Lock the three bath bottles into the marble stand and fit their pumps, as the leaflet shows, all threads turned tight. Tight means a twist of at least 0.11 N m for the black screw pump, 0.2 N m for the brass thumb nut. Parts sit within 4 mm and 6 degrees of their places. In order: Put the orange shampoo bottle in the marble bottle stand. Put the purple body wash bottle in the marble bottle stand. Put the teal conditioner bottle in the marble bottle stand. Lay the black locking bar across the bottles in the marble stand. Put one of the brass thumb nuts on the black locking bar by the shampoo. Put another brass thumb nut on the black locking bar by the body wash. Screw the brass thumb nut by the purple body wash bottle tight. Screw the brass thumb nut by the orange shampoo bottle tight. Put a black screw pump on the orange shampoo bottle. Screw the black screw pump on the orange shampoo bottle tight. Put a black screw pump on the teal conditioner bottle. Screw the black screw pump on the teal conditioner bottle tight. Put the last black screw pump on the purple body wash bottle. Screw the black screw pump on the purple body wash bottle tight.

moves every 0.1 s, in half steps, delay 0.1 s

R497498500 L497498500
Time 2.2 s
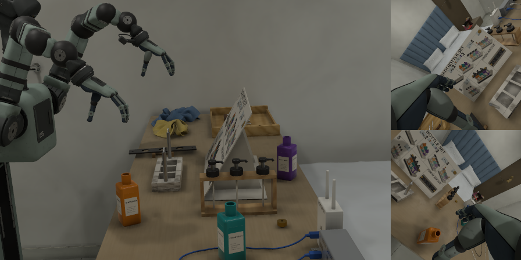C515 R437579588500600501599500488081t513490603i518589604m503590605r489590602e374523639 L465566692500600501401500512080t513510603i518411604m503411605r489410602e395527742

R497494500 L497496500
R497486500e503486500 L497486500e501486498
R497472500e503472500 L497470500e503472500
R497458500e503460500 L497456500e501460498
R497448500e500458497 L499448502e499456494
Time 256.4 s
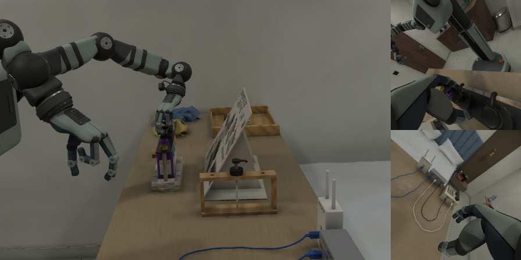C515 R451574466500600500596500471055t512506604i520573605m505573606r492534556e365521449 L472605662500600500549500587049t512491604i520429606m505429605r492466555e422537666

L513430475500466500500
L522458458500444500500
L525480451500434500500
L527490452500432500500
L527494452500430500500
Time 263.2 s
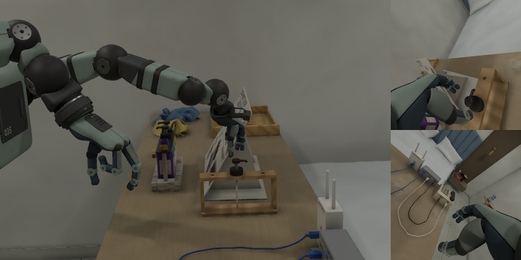C515 R462574454500600500596500471055t512506604i520573605m505573606r492534556e376521437 L523606587500600500456500410050t513492605i520429606m505429605r492466555e445542577

L498544499
L497550500498502499500
L497546503
L496534505
L496518505
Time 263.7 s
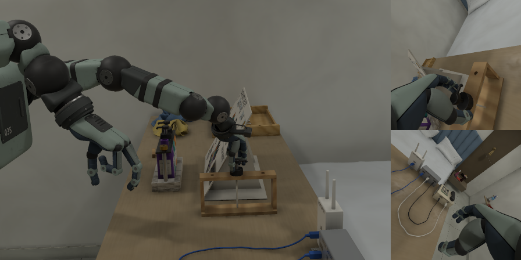C515 R462574454500600500596500471055t512506604i520573605m505573606r492534556e376521437 L524618586500600500455500411050t513492605i520429606m505429605r492466555e446549578

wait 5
L496498502
hold
hold
hold
Lt500496500i500502500m500504500
Lt500493500i500506500m500507500
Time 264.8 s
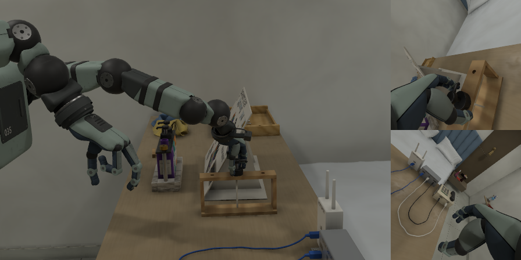C515 R462574454500600500596500471055t512506604i520573605m505573606r492534556e376521437 L524619586500600500455500411049t513491605i520430606m505430605r492466555e446550577

L495498503t500490500i500509500m500510500
Lt500489500i500510500m500511500
Lt500489500i500511500m500511500
Lt500502500i500507500m500500499
Lt500496499i499503499m500503499
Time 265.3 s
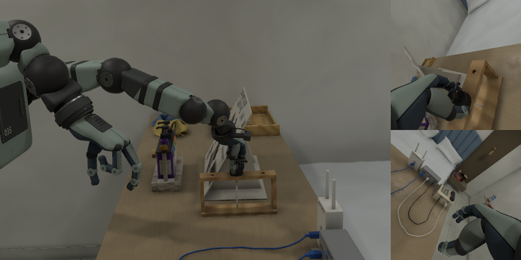C515 R462574454500600500596500471055t512506604i520573605m505573606r492534556e376521437 L524618586500600500455500411030t513484605i521441606m506440606r492466555e446549578

Lt501486496i499505498m500506497r500500498
Lt502477494i499508497m499510497
Lt502477493i499510497m499511496r500500497
Li498511497m499512496
Lm500512496r500500498
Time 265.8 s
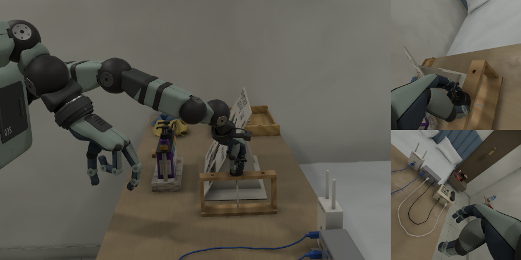C515 R462574454500600500596500471055t512506604i520573605m505573606r492534556e376521437 L524619586500600500455500411028t513481604i520441605m505440605r492466553e446550578

Lr500500498
Lt501479494r500500498
hold
L496488502r500500498
L496470502
L496442505
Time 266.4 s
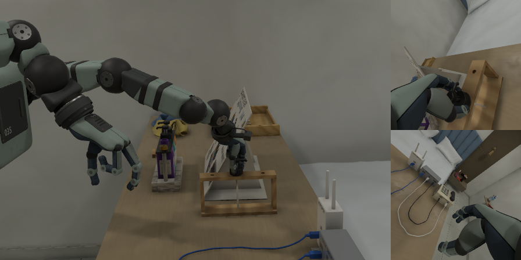C515 R462574454500600500596500471055t512506604i520573605m505573606r492534556e376521437 L524617586500600500455500411028t513481604i520441605m505440605r492466550e446548577

L496416505r500499498
L495396503
L495388503
L491400514500510500500
L481428526499528502500r500499499
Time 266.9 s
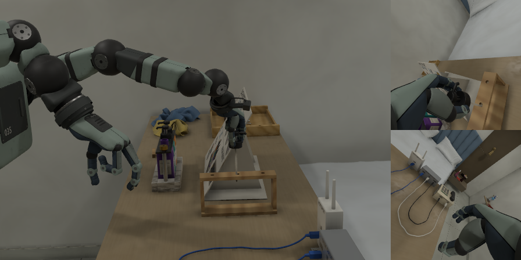C515 R462574454500600500596500471055t512506604i520573605m505573606r492534556e376521437 L524593586501600500454500411028t513481604i520441605m505440605r492465547e442532578

L469452537499546502500
L462472543500560500500e467388603
L456486544500568500500
L455494546499572502500
L456498547499572502500
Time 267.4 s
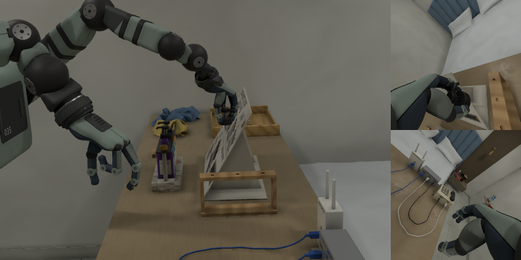C515 R462574454500600500596500471055t512506604i520573605m505573606r492534556e376521437 L515584596500600500418500443028t513481604i520441605m505440605r492464547e432505603

L456498547497570500500
L456496547498570499500
L456494550498570499500
L455496551500570500500
L456496550500572500500
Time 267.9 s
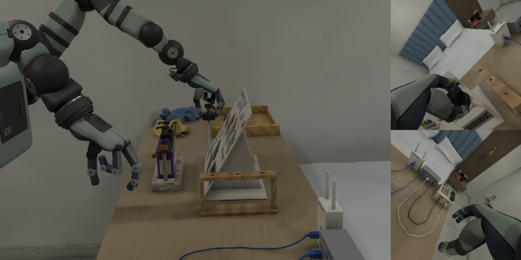C515 R462574454500600500596500471055t512506604i520573605m505573606r492534556e376521437 L504583608500600500400500504028t513481604i520441605m505440605r492464547e420499631

L456496550500572500500
L456496550500572500500
L459494549500570500500
L459494549500572500500
L458494548500570500500
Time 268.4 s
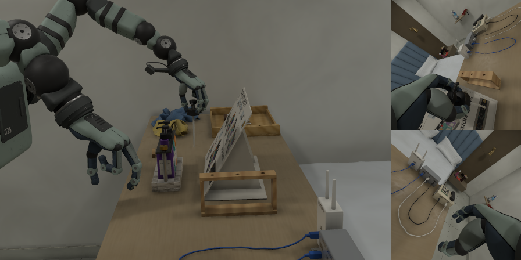C515 R462574454500600500596500471055t512506604i520573605m505573606r492534556e376521437 L494582621500600500422500563028t513481604i520441605m505440605r492464547e411504648

L458496548500570500500
L458496548500572500500
L458496548500572500500
L456494547502570501500
L456494547502570501500
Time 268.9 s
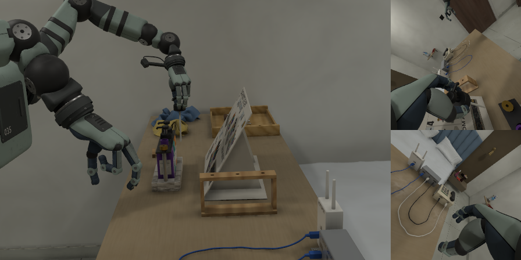C515 R462574454500600500596500471055t512506604i520573605m505573606r492534556e377521437 L483581633501600500476500597028t513481604i520441605m505440605r492464547e412508653

L456496547500570500500
L457496545500568500500t500479494i499511497r500499500
L462496543500564500500
L469496534500550500500
L477496522502534501500
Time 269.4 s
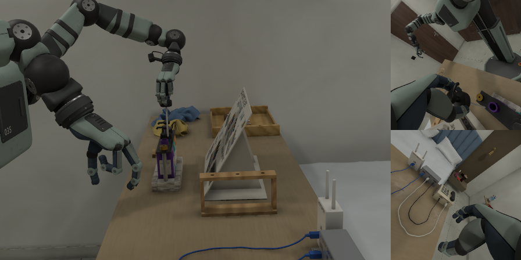C515 R462574454500600500596500471055t512506604i520573605m505573606r492534556e377521437 L473580645501600500536500593028t512481604i520442605m505440605r492464546e417511652

L487496510502516501500
hold
hold
hold
hold
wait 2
